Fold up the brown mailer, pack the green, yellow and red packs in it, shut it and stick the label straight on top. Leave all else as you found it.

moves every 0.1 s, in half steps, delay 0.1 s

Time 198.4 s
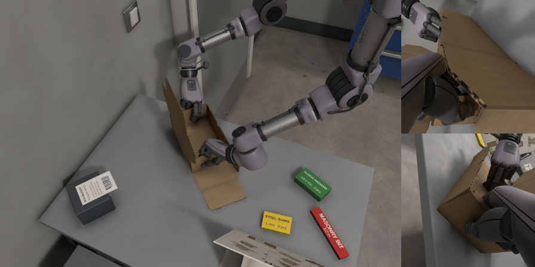C551 R478745473473595487536497407003t516561619i523579627m505580624r488541552l472540551e547659507 L490748416436576487533512406000t509462624i521448625m505449625r488456555l472459551e587660413

R473504478 L469506475 B485492500
R473504480 L471506477 B485493501
R475504480 L471506477 B486493501
R477504480t506521487 L473506480 B487493501
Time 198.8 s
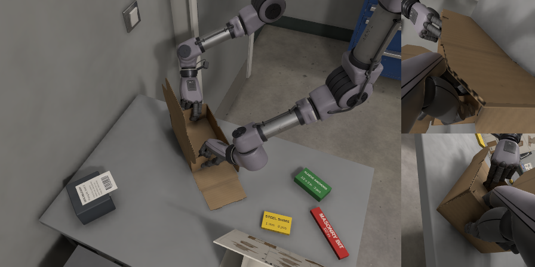C551 R477745473473595487536497407003t516561619i523579627m505580624r488541552l472540551e546657508 L490748416436575487533512406000t509462624i521448625m505449625r488456555l472459551e587660413

R477504480 L475506480 B487494500
R478504483 L475506480 B488495500
R480506485504498501500 L477506480 B489495500
R484506485 L478506483 B490495501
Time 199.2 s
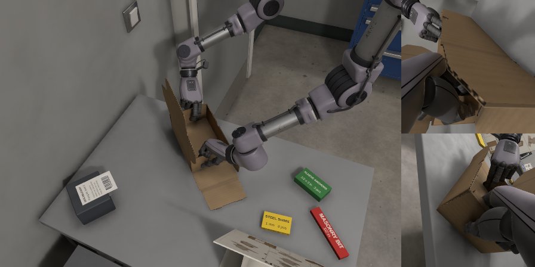C551 R477745473473595487536497407003t516561620i523579627m505580624r488541552l472540551e545655509 L490747416436576487533512406000t509462624i521448625m505449625r488456555l472459551e587660414

R484504485 L480506483 B491495501
R486504488 L482506485 B492496500
R490504488 L484506487 B493497500
R491504491 L487506490 B494497500
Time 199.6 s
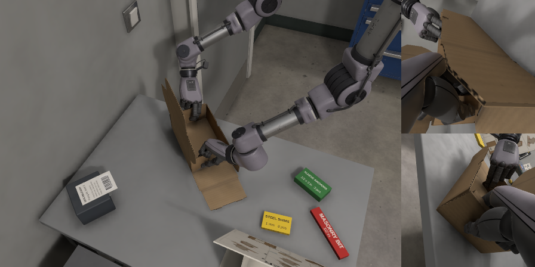C551 R477745473473595486536497407003t516561620i523578627m505580624r488541552l472540551e543653510 L490747416436575487533512406000t509462624i521448625m505449625r488456555l472459551e586659414

R495504493 L489506490 B496498500
R497504495 B498498500
L495506495 B499499500
hold
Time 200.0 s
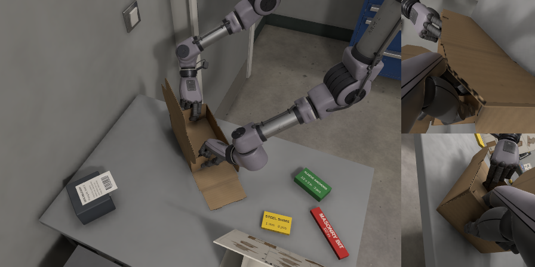C551 R477745473474595486536497407003t516561620i523578627m505580624r488541552l472540551e542652510 L490747416436576487533512406000t509462624i521448625m505449625r488456555l472459551e586659414

hold
hold
R500500500500500500500 L500500500500500500500
R500498500e506508501 L500498500
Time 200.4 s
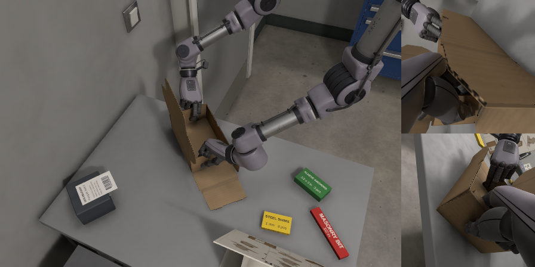C551 R477745473474595486536496407003t516561620i523578627m505580624r488541552l472540551e542651510 L490747416436575487533512406000t510462624i521448625m505449625r488456556l472459551e586659415

Re512516498 Le508512503
Re519526497 Le513522506
Re523536497 Le519530509
Re525542498 Le523536512
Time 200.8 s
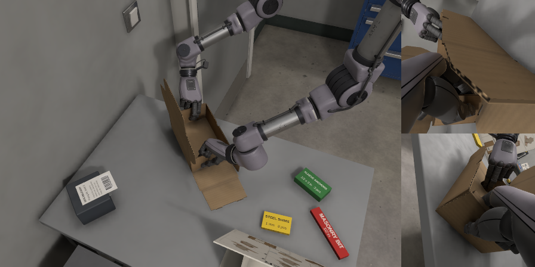C551 R477745473474595485535495406003t516560620i523578627m505579624r488541552l472540551e544655511 L490747416436575487533512407000t510462624i521448625m505449625r488457556l472459551e588661416

Re527546498 Le523540512
Re525550498 Le522544514
Re523550497 Le523544512
Re519548495 Lt501486495i500505498e521544511
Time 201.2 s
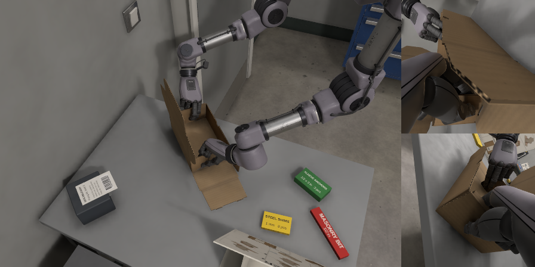C551 R477745473474595485535495406003t516560620i523578627m505579624r488541552l472540551e549664511 L490747416436576487533512406000t510462624i521448626m505449625r488457556l472459551e593669418

Re517544495 Le517540511
Re513538496 Le513536508
Re509532495 Le509530507
R500502500e507524495 L498502500e507524505
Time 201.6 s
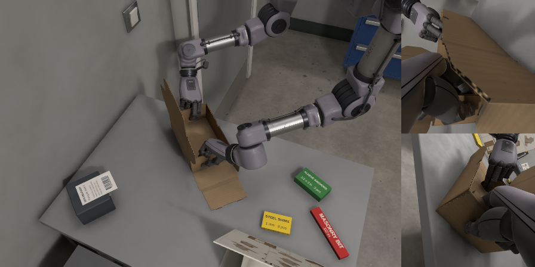C551 R477745473474595485535495406003t516560620i523578627m505579624r488541552l472540551e553674511 L490747416436576487533512406000t510462624i521448626m505449625r488457556l472459551e597678421

Re503516494 Le504516503
R500502500 L500502500
hold
hold
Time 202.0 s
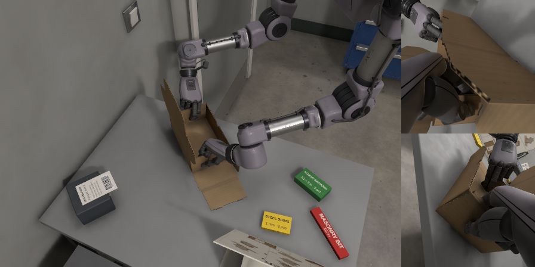C551 R477745473474595485535495406003t516560620i523578627m505579624r488541552l472540551e554678511 L490747416436575487533512406000t510462624i521448626m505449625r488457556l472459551e598682422

hold
R502504500t505518490i497470492m500491498 L498502500500500498500
Rt504511494i498473494m500495499 L498500500
R502506500t503506496i498476494m500497499 L498500500503500496500
R500506500t503503498i498477495m500499499 L498500500503500496500t501487496
Rt502501500i498479496 L498500498503500496500
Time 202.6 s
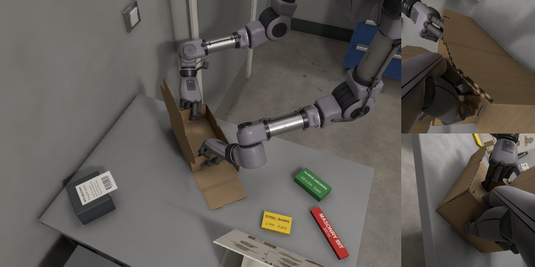C551 R477745473474595485535495406004t516560620i523578627m505580624r488541552l472540551e554678511 L490747416437576487534512407000t510462624i521448625m505449625r488457556l472459551e598681422

Rt502500500i498480496m499500500 L498500500503500496500
Rt501500500i498481496m500501500
L498500500500502498500
Rt499500500i498482497m500501500
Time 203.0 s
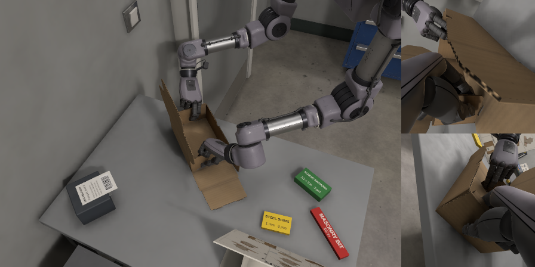C551 R477745473474595485535494406006t518558621i523578627m505581624r488541552l472540551e554678512 L490747416438578488534512407000t509462624i521448625m505449625r488457556l472459551e597681422

hold
Rt500503499i498481497m500499501
R500504500506494501500t502517490i498474494m500493499r500501505l500500501
R500504500508490501500t504526483i497468491m500487497
Rr500502504
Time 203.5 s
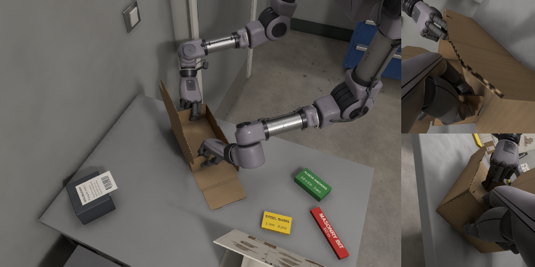C551 R477745473474595485535495407005t517559620i523578627m505581625r488541552l472540551e554678511 L490747416439578488534512407000t509462624i521448625m505449625r488457556l472459551e597681421

R502504498508494501500t504523485i497467491
R502508498512496504500i497468491l500500499
R503514496519496507500
R505518497523496508500i497466491
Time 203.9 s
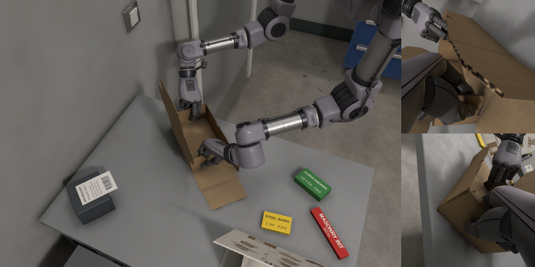C551 R476745473473595487538498407003t516561619i523578627m505580624r488541551l472540552e553677510 L490747416439578488534512407000t509462624i521448625m505449625r488457556l472459551e597681421

R507522495525498508500t504523485i497467492r500502505
R507528495525498508500
R507530495523498508500
R507532495
